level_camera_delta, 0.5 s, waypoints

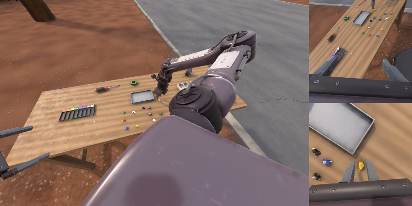R 31 597 524, -16 98 13, 63 0 78, 27. L -415 370 111, 34 66 67, 65 34 -67, 110. Camera 1446, 0 79 61, 100 0 0

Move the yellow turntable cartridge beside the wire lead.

R501531501501504500500 L500500500500500500500
